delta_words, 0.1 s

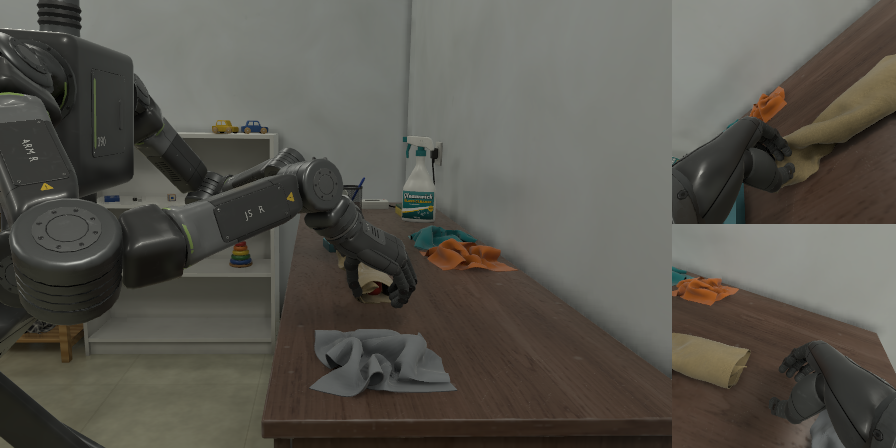R 65 255 813, -2 91 42, 100 0 4, 40, tips 15 20 124, 21 75 126, 4 75 125, -13 75 122, -27 77 109. L 32 271 1145, 18 98 1, -98 18 -3, 10, tips 16 -35 123, 21 -60 125, 4 -61 125, -12 -63 122, -28 -65 110. Base. Camera 1108, 0 18 98, 100 -1 0

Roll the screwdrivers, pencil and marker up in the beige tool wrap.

R right 0 close 1t500500500i500499500m500500500r500500500l500500500 L left 1 down 11 tipright 1 open 6t499505501i500498501m500499500r500500500l500500500 B500500500
